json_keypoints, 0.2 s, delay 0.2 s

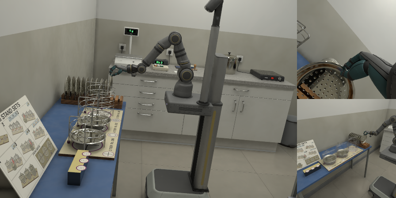R 577 -8 1049, 69 0 -73, 73 1 69, 0, tips 13 34 104, 17 46 105, 3 46 105. Base. Camera 412 2054 1511, -5 -96 -29, -99 2 10
{"arm": {"points": [494.3, -8.0, 1135.6, 569.7, -8.4, 1041.7, 584.2, -8.3, 1055.4], "thumb": [12.9, 34.3, 104.1], "index": [17.2, 45.7, 104.7], "middle": [2.9, 45.5, 104.5]}, "base": [0.0, 0.0, 0.000]}

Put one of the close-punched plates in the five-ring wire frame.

{"arm": {"points": [480.8, 25.3, 1180.9, 549.0, 17.1, 1082.0, 564.4, 20.3, 1094.3], "thumb": [14.7, 49.9, 97.4], "index": [16.8, 35.1, 100.0], "middle": [4.0, 40.6, 102.0]}, "base": [-0.1, -0.2, 0.000]}
